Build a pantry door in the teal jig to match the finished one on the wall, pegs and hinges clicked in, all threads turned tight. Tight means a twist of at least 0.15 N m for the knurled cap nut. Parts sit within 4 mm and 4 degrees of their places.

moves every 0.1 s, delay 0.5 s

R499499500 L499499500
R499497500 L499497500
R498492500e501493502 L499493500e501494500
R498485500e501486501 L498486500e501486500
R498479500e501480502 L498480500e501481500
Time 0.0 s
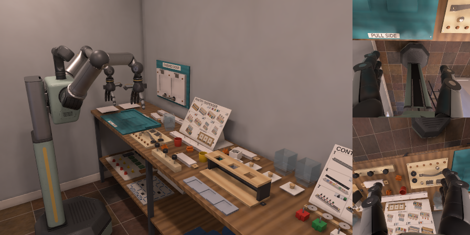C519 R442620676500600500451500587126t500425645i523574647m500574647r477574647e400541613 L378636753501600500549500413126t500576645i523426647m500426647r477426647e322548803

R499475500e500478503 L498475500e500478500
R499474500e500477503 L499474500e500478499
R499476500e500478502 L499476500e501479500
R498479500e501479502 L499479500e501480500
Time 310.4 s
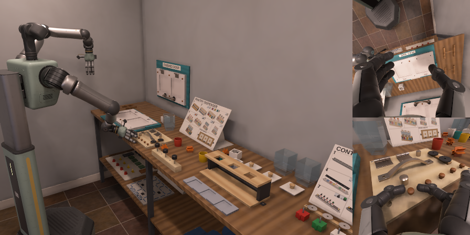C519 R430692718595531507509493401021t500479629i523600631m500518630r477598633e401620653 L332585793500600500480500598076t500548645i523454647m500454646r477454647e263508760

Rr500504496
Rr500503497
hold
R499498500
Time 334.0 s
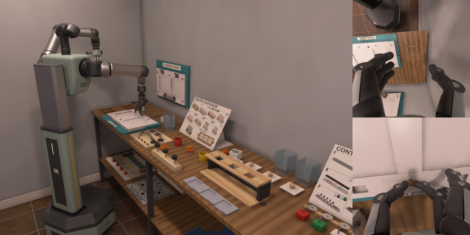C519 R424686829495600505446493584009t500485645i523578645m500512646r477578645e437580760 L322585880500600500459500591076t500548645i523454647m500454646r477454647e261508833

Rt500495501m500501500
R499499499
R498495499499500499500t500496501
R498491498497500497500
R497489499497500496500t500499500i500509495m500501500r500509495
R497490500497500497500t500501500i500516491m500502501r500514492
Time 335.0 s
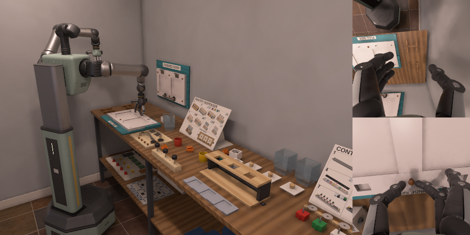C519 R424684828498600502446497584019t500479645i523578645m500516646r477579645e437579761 L322585880500600500459500591076t500548645i523454647m500454646r477454647e261508833

Rt500501500i500506495m500498500r500506495
R499499499t500504500i500504497m500495500r500503497
hold
Rt500504500m500495500
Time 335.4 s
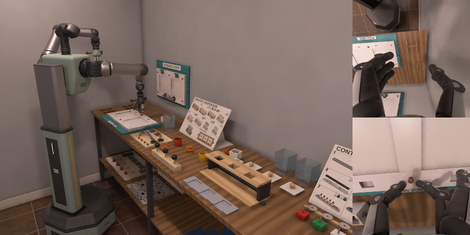C519 R424682829500600500446500584020t500480645i523595635m500518647r477594636e436578763 L322585880500600500459500591076t500548645i523454647m500454646r477454647e261508833

Rt500504500m500495500
Rt500504500m500495500
Rt500504500m500495500
Rt500504500m500495500
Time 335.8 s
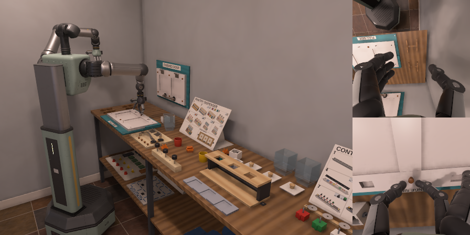C519 R424682829500600500446500584016t500481645i523602629m500515647r477601631e436578763 L322585880500600500459500591076t500548645i523454647m500454646r477454647e261508833

Rt500504500m500495500
Rt500504500
Rt500504500
R499504500t500504500
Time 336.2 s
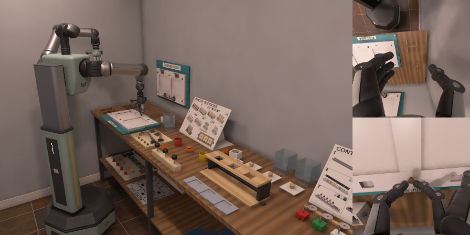C519 R424682829500600500446500584007t500486645i523603629m500510647r477599632e436578763 L322585880500600500459500591076t500548645i523454647m500454646r477454647e261508833

R499508500t500501500m500497499
R499510499t500506497i500498502m500488495r500502498
R500512498t500502498i500495504m500493497r500499500
R501515497t500505497i500495504m500491496
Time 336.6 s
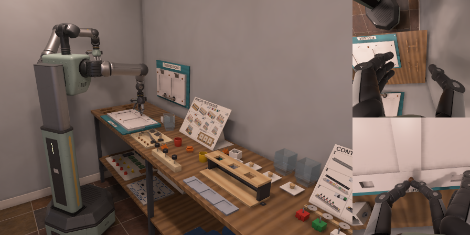C519 R424682829500600500446500584000t500490645i523602629m500506647r477599632e436578763 L322585880500600500459500591076t500548645i523454647m500454646r477454647e261508833

R501516496t500505498i500496504r500501499
R501513497
R501512497i500499501m500492498
R501507496
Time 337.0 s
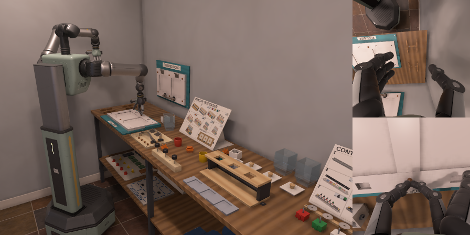C519 R423684830500600501446499584000t500491645i523602630m500504646r477599633e435579764 L321585880500600500459500591076t500548645i523454647m500454646r477454647e261508833

R502502496i500501499
R501501496i500500499
Rr500504497
hold
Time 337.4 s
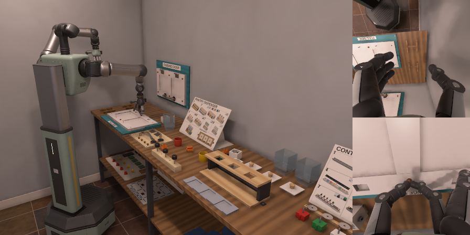C519 R423686829500600501446499584000t500490644i523598633m500504645r477595635e435580765 L321585880500600500459500591076t500548645i523454647m500454646r477454647e261508833

R501502497
R501500497i500501500
R501490496t500500499i500501500m500497498r500502498
R501479492t500492500i500503498m500508500r500503497e504487497
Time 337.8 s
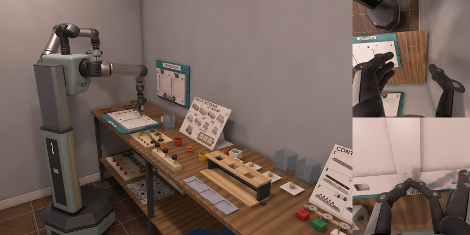C519 R423685829500600500446500584000t500490645i523597634m500504646r477596635e435580764 L322585880500600500459500591076t500548645i523454647m500454646r477454647e261509833

R500476480t500487500i500505496m500516500r500504497
R501482464m500516501
R502490452
R502495447
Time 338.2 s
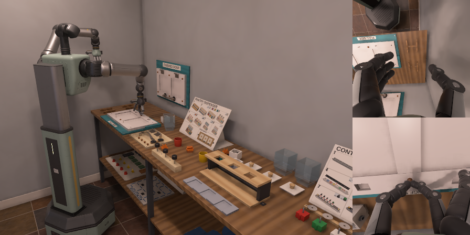C519 R424684828500600500446500584000t500490645i523598633m500504646r477599632e436579763 L322585880500600500459500591076t500548645i523454647m500454646r477454647e261508833

R502498445m500502500
R503498444
R503497444e508496452
R502497444e505495450
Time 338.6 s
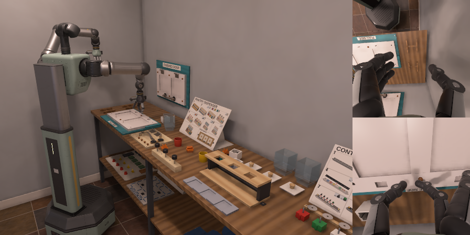C519 R424677818500600500446500584020t500480645i523602629m500518647r477601630e440575755 L322585880500600500459500591076t500548645i523454647m500454646r477454647e261508833

R502497444
R502497445
R502497445
R502497444
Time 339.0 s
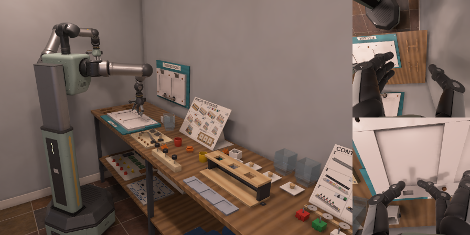C519 R426676794500600500446500584026t500478645i523603629m500521647r477603629e447574733 L322585880500600500459500591076t500548645i523454647m500454646r477454647e261508833

R502497444
R502497445
R502497445500499500500e472498442
R503497445e466499443
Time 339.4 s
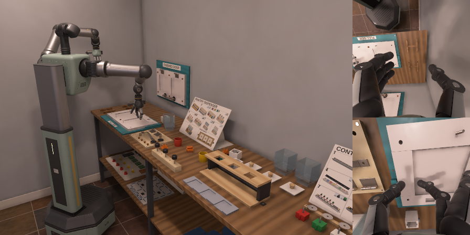C519 R427675767500600500446500584026t500478645i523603629m500521647r477603629e447573703 L322585880500600500459500591076t500548645i523454647m500454646r477454647e261508833

R503498445e462498447
R502498445e458496450
R502497445
R502497445
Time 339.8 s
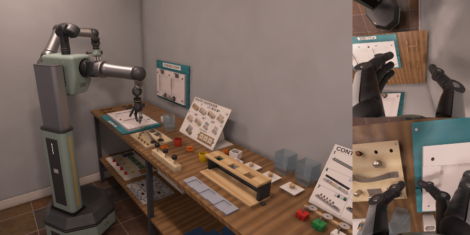C519 R429674745500600500445500584026t500478645i523603629m500521647r477603629e440572683 L322585880500600500459500591076t500548645i523454647m500454646r477454647e261508833

R502497449e456491468
R502497456e462493476
R501498474
R500499492
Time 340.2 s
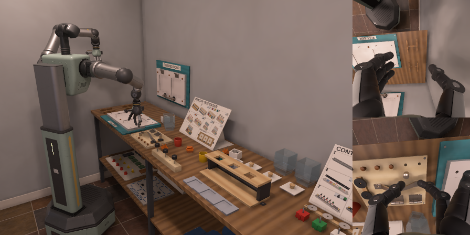C519 R430673721500600501445499583026t500478645i523603629m500521647r477603629e423571658 L322585880500600500459500591076t500548645i523454647m500454646r477454647e261509833

hold
hold
R498500500500500499500
R498499499
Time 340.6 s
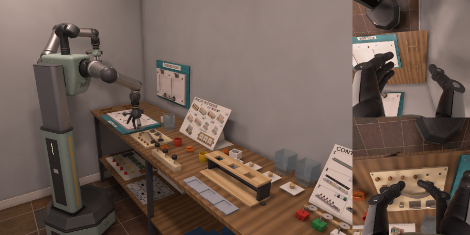C519 R431672700500600501445499584026t500478645i523603629m500521647r477603629e402566642 L322585880500600500459500591076t500548645i523454647m500454646r477454647e261509833

B503500502
B512501507
B520502512
B519502512
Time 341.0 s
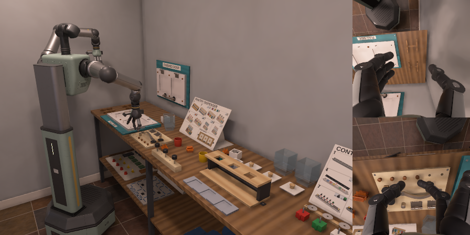C519 R432672700500600500445500583026t500478645i523603629m500521647r477603629e402566642 L322585880500600500459500591076t500548645i523454647m500454646r477454647e262509833

B510501506
hold
hold
hold
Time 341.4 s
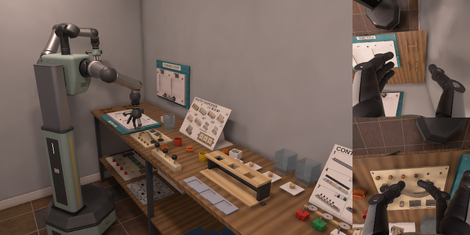C519 R432672704500600501444500583026t500478645i523603629m500521647r477603629e403566645 L321584882500600500458500591076t500548645i523454647m500454646r477454647e261509834

hold
hold
hold
hold
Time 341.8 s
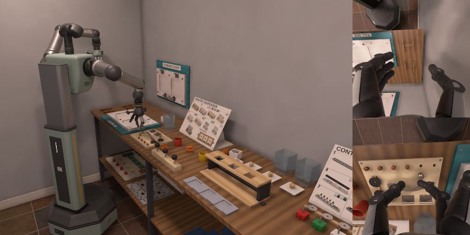C519 R435672711500600500442500582026t500478645i523603629m500521647r477603629e406566651 L320585888500600500456500590076t500548645i523454647m500454646r477454647e260508838

hold
hold
R496509495
R494519494 L499500500
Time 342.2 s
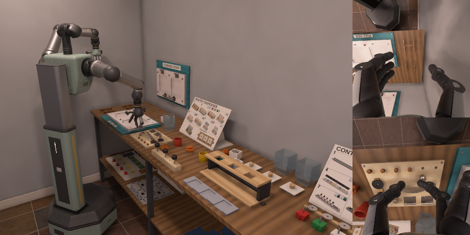C519 R435672711500600500443500582026t500478645i523603629m500521647r477603629e407566651 L320585887500600500456500590076t500548645i523454647m500454646r477454647e261509838

R493522494
R494519495
R496511496e499506499
hold
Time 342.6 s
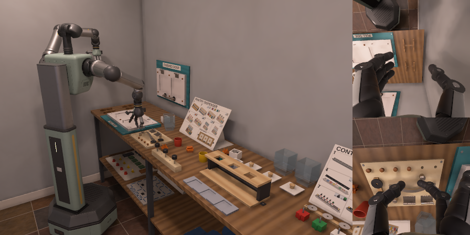C519 R434672710500600500442500582026t500478645i523603629m500521647r477603629e406566651 L320585887500600500456500590076t500548645i523454647m500454646r477454647e261509838

hold
hold
R499499500
hold
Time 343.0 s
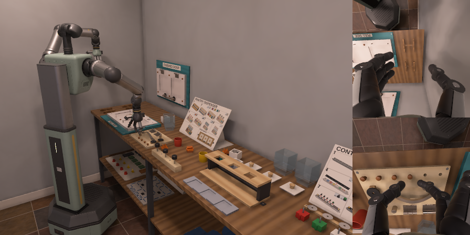C519 R432682708500600500442500582026t500478645i523603629m500521647r477603629e407568651 L320585887500600500456500590076t500548645i523454647m500454646r477454647e261509838

R499499501
R499499501
hold
hold
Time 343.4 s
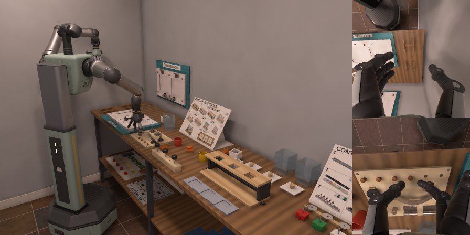C519 R432682708500600500442500582026t500478645i523603629m500521647r477603629e406569651 L320585887500600500456500590076t500548645i523454647m500454646r477454647e261509838

R501507500
R502514500
R502516500
R501514501
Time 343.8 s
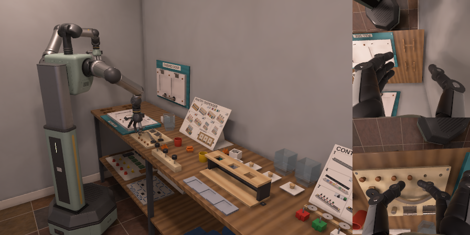C519 R432682708500600500442500582026t500478645i523603629m500521647r477603629e407569651 L320585887500600500456500590076t500548645i523454647m500454646r477454647e261509838

R499513500e504508502
R499511499
R498506499
hold
hold
